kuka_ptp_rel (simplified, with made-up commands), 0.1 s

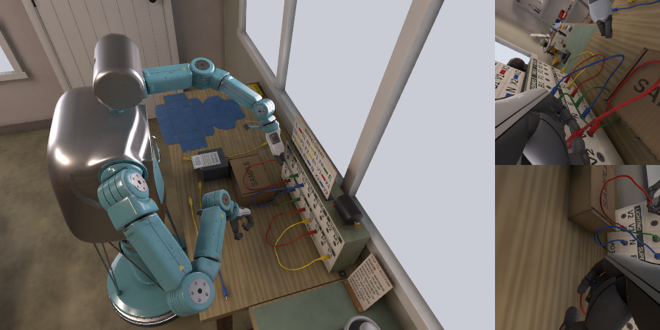R joints 40 55 -60 134 22 -84 18, 402 -242 822, 11 -48 -87, 76 61 -24, 13, tips 18 27 107, 17 67 108, 6 44 74. L joints 97 16 -104 67 111 -39 -52, 610 1 899, 28 1 -96, -4 100 0, 1, tips 15 -35 105, 18 -58 108, 7 -45 63. Torso joints 273. Base. Camera 216 -792 1800, 22 65 -73, 96 -28 3

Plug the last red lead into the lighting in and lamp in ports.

L: PTP_REL {A1 -0.23, A2 -0.33, A3 0.36, A4 -0.88, A5 0.25, A6 -0.39, A7 -0.63}
L: GRIP(0.2)
